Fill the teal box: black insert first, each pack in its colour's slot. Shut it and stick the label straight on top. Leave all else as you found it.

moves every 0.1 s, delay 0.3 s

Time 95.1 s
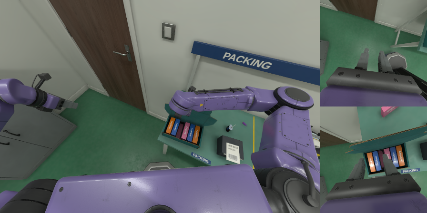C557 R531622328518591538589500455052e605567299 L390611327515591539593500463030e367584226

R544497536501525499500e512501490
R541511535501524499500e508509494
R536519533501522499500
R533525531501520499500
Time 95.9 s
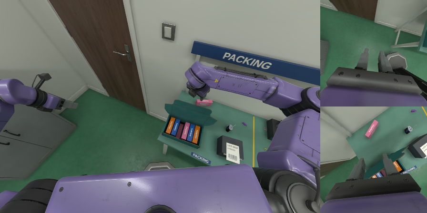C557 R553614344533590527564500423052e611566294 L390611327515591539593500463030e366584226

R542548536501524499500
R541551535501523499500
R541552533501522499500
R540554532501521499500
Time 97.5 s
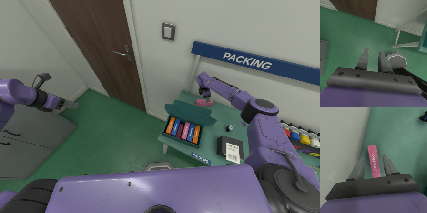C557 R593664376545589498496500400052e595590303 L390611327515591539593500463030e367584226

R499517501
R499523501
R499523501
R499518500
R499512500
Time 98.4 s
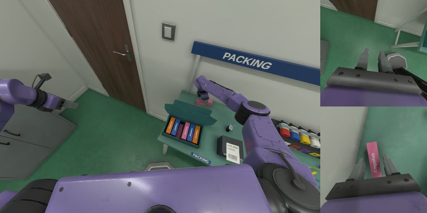C557 R592672377545589498496500400052e592594303 L390611327515591539593500463030e367584226

hold
R500500500
hold
hold
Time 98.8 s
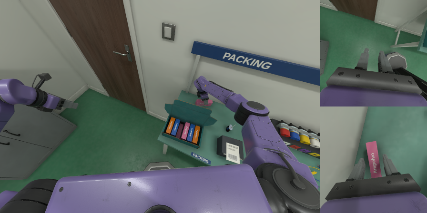C557 R592673377545589498496500400029e591594303 L390611327515591539593500463030e367584226

R500500500500500500496
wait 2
R500491500
R500481500
R500465500
R500454499e518480496
R501444499
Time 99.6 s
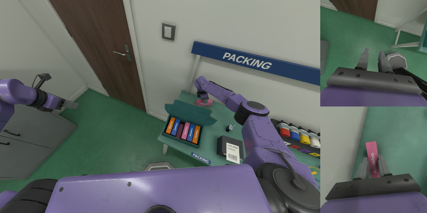C557 R592672377545589498496500400029e591594303 L390611327515591539593500463030e366584226

R501441499
R500441500500500500500
R500446500
R500455500
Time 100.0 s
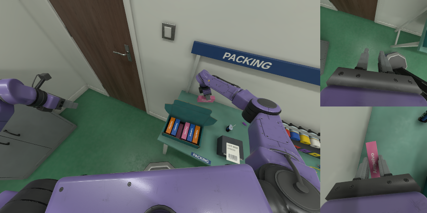C557 R592656377545589499496500400029e598586302 L390611327515591539593500463030e366584226

R500466499
R500479499
hold
hold
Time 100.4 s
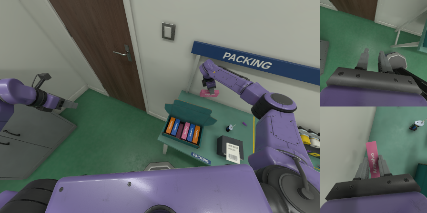C557 R592641377545589499497501400029e601579302 L390611327515591539593500463030e367584226

hold
hold
B496500501
B484500504
B467500509
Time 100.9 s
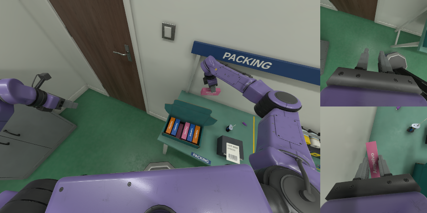C557 R592639377545589499496500400029e601577302 L390611327515591539593500463030e366584226

R500497496 B453499514
B445499517
B445499516
B452499512
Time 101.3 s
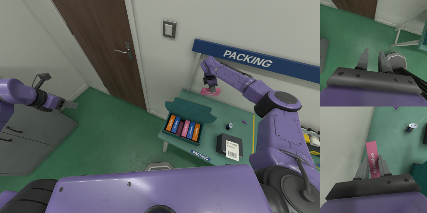C557 R592640376545589498496499400029e601577300 L390612327515591539593500463030e366584224

B466500509
B483500503
B496500494
B502500483
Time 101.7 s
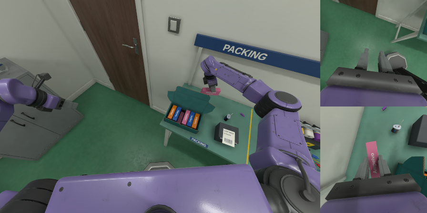C557 R592638378545589499496501400029e601578304 L390611328515590540593501463030e367584228

B501500468
R502500499 L502499500 B500500454
L503498498 B500500442
R504499497 L503498499 B500500432
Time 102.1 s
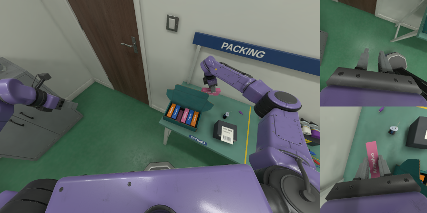C557 R592639376546589498496500400029e602577301 L390612327516591539593500463030e367584225

B500500425
B500500420
L500500501 B500500419
R501499499 B500500419
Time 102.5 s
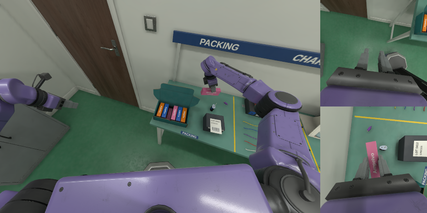C557 R593639377545589499496500400029e601577302 L390611328515591539593500463030e366584226

B500500422
B500500426
B500500435
B500500445
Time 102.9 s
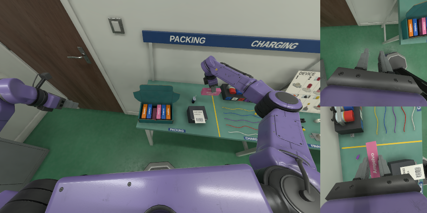C557 R593639377545589499496500400029e601577302 L390611328515591539593500463030e366584227

R498499500 L499500499 B500500458
L499500498 B500500471
B500500485
R497499501 L498500498
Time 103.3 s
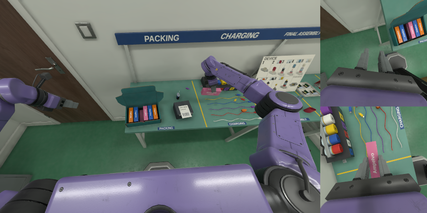C557 R593639377545589499496500400029e600577303 L390611328515591539593500463030e366583224

hold
hold
hold
hold
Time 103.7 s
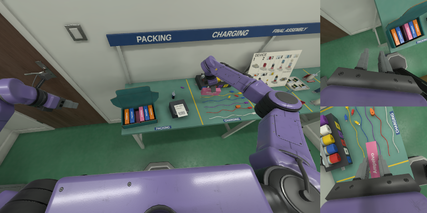C557 R592639377545589499496500400029e601577302 L390611327515591539593500463030e366584226

R489503497500496500500
R476506495500491500500
R459509491500484500500
R448510489500480500500
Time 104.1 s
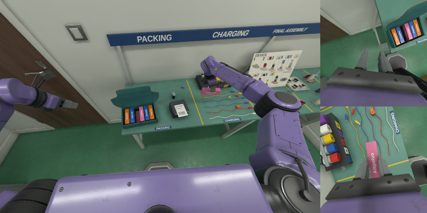C557 R592639377545589499496500400029e601577302 L390611327515591539593500463030e366584226

R441509486500476500500
R437508485500475500500
R436505483500474500500
R435503483500474500500
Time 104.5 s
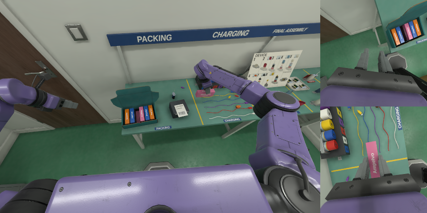C557 R581641375545589506512500401029e601578302 L390611327515591539593500463030e366584226

R435499482500474500500
R435496482500474500500
R436493481499474500500
R437491480499474500500e483499509
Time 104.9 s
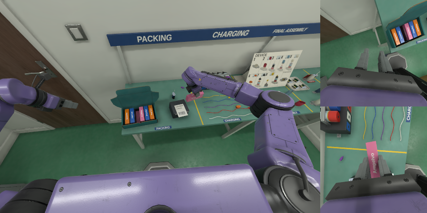C557 R559643369542589519542500409029e597579304 L390611327515591539593500463030e366584226

R442489481499476501500
R447487483500478501500
R450487484500479501500
R449488484500479500500
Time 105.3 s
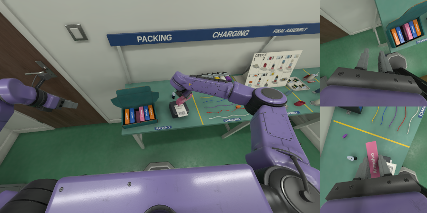C557 R539641364535589529565500424029e592578307 L390611327515591539593500463030e366584226

R445491483500478500500
R439494482500476500500
R435499483500475500500
R432503484500474500500
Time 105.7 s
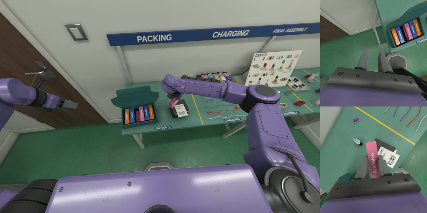C557 R524637359527589536580500440029e586576310 L390611327515591539593500463030e366584226

R431508485500474500500
R430512486500474500500
R428517487500474501500
R428521488500475501500
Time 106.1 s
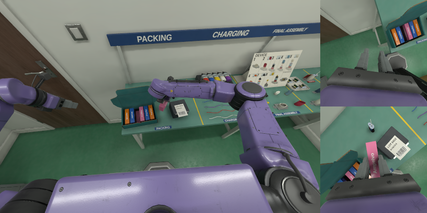C557 R506637355519589541592500460029e578576312 L390611327515591539593500463030e367584226

R428525489500475501500e453524497
R429528490500476501500e452525494
R432530491500477501500
R438529493501479501500
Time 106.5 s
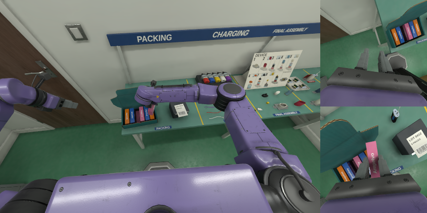C557 R482643351506589545599499489029e561581314 L390611327515591539593500463030e367584226

R449525495501482501500
R462519496501486501500
R477512498
hold
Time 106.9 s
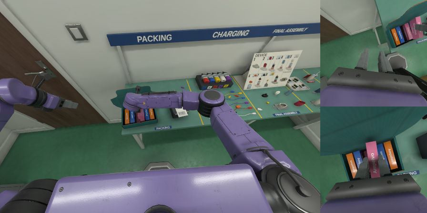C557 R462652349495589545599500512029e547588311 L390611327515591539593500463030e367584226

hold
hold
hold
R500508500
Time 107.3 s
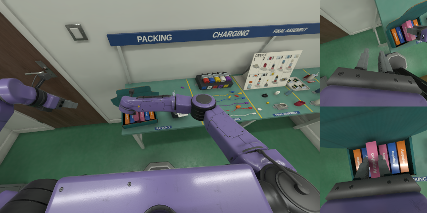C557 R456655348491589545598500519029e543590309 L390611327515591539593500463030e367584226

R500516500500500499500
R500524500
R500528500
R500527500
R501525500
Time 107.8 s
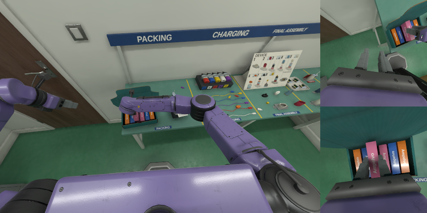C557 R456657348491589545598500519029e542591309 L390611327515591539593500463030e367584226

R501520500
R501516499
R501515499
hold
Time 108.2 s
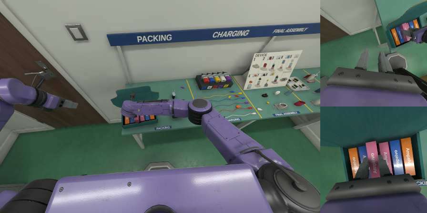C557 R456665348492589545598499519029e541595307 L390611327515591539593500463030e367584226

hold
hold
hold
hold
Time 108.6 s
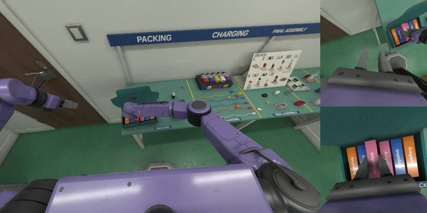C557 R456668349491589545598500519030e540597307 L390611327515591540593501463030e366584227

R500503500
R500501500500500499510
R500500500500500500504
R500499500500500500500
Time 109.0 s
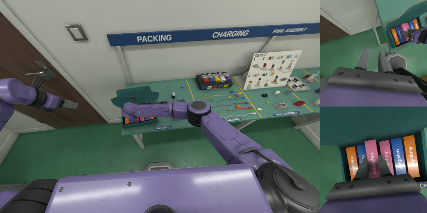C557 R456668349491589546598500519029e540597307 L390611327515591540593500463030e366584227

hold
R500498499
R500496499
R500494500
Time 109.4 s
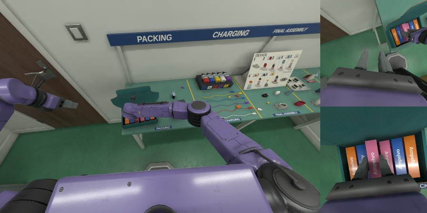C557 R456668348491589545598500519033e540597306 L390611327515591539593500463030e367584226

R500492500
R500491500
R500493500
hold
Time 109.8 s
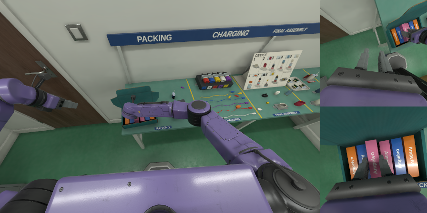C557 R456667348491589545598500519033e540596307 L390611327515591539593500463030e367584226

hold
hold
R500500500500500500493
hold
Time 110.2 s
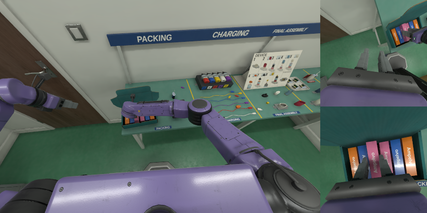C557 R456665348491589545598500519033e541596307 L390611327515591539593500463030e366584226

hold
hold
R500500500500500500496
hold
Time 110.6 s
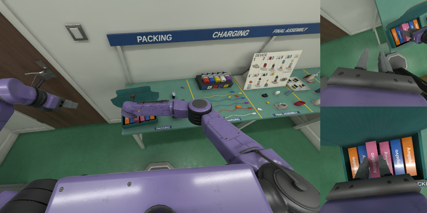C557 R456665348491589545598500519029e541596307 L390611327515591539593500463030e367584226

hold
R502500500
R504500500
R504502501
R503505501
R501507500
R501510500
R501512500
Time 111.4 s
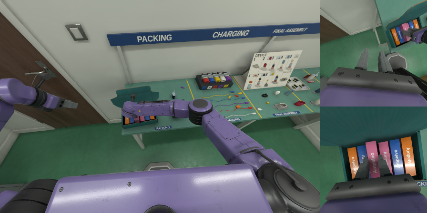C557 R457665348491589545598500519029e541596307 L390611327515591539593500463030e367584226

R500514500
hold
hold
hold
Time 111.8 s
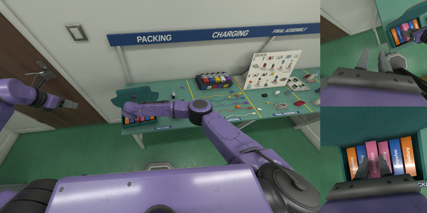C557 R457667349491588546598500519031e541597307 L390611327515591540593501463030e366584227

hold
hold
hold
R501503500499500499500
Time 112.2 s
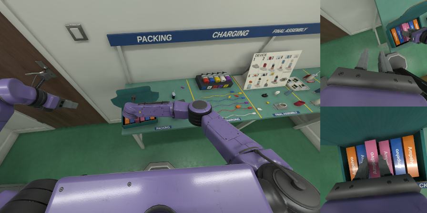C557 R457668348490588546598501519030e541597307 L390611327515591540593500463030e366584227

R500500499498500499510
R500500499498500499504
hold
hold
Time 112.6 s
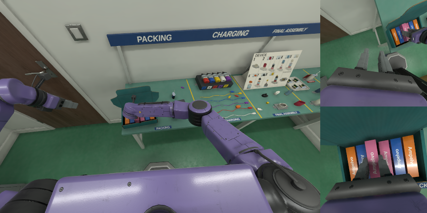C557 R457668348491589545598500519034e541597307 L390611327515591540593500463030e366584226

hold
R500497500
R500495500
R500492500
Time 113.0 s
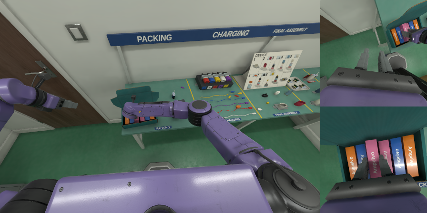C557 R457668348491589544598500519034e541597307 L390611327515591539593500463030e367584226

R501492500
hold
R501496500
hold
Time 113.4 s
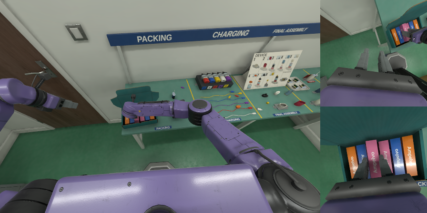C557 R457666348491589544598500519034e541596307 L390611327515591539593500463030e367584226

R500499500
hold
R500500500500500500493
hold
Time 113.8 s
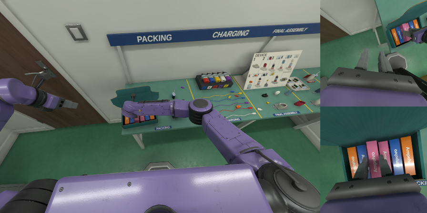C557 R457665348491589544598500519034e541595307 L390611327515591539593500463030e367584226

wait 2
R500499500500500500496
R500497500
R501496500
R501496500
R502497500
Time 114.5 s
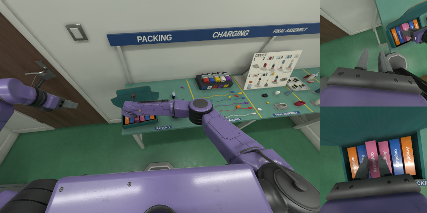C557 R457665348491589544598500519029e541595307 L390611327515591539593500463030e367584226

hold
hold
hold
hold
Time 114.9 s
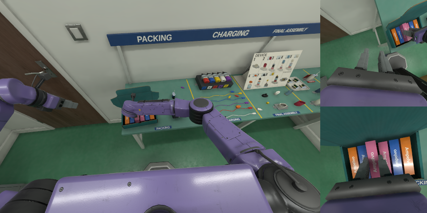C557 R457664348491589544598500519029e542595308 L390611327515591539593500463030e367584226

R500499500501501499500
R500498500501502497500
R500497499502502496500
R500498499
R500500499
R500503499
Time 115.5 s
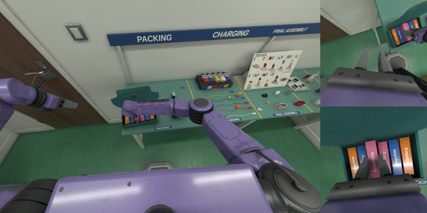C557 R457664348493589545598499518029e540594308 L390611327515591539593500463030e366584226

R500505500
R500507500
R500507500
R500508500
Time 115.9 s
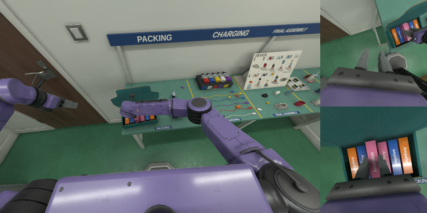C557 R457664348496589546598496517029e540594308 L390611327515591539593500463030e367584226

R501508500
R501508500
R501508500
R500507500
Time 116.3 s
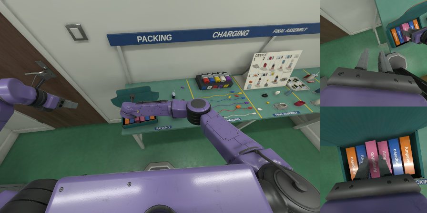C557 R457666348495589546598496517029e539595307 L390611327515591539593500463030e367584226

hold
hold
hold
hold
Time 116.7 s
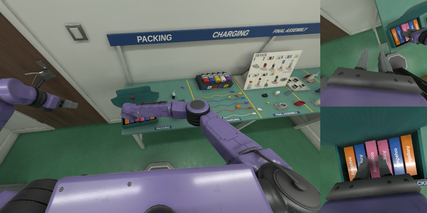C557 R457668348495589546598496517029e539596306 L390611327515591539593500463030e367584226

R500500500500500500510 L507504507500506500500
R501498500500500500504 L513509514500513500500
R504490502500499500500 L521514521500519500500
R510480504500497500500 L525516525500523500500
R523469510499493500500 L527517526500523500500
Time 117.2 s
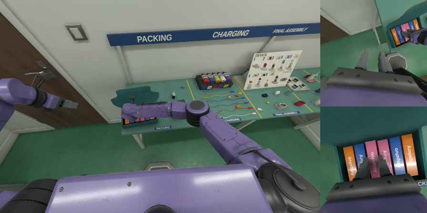C557 R457669348495589546598496517037e539596306 L391612328516591539592500461030e366582228

R535462514499489500497 L528516525500522500500
R546458519499486500500e561479516 L528516525501523500500
R551456521499484500500 L527517525501524500500
R554455522499483499500 L525518525501525500500
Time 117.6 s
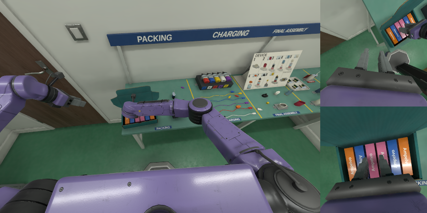C557 R460664348494589546598496520033e543594308 L397616334524591535582500443030e365575234

R554455522499482499500 L524520526500525500500
R553455522499481499500 L523520526500526500500
R552455522499480500500 L523520526500526499500
R547458521499478500500 L523520526501526499500
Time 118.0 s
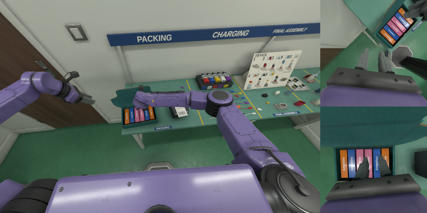C557 R473652354487589543594496535030e561587313 L405621342531591528566500425030e366562246

R541462520499477500500 L523519525501526499500
R531470517500476500500 L521518523501524500500
R522477515499475500500 L518516519501520500500
R511485512499475500500 L512511513500514500500
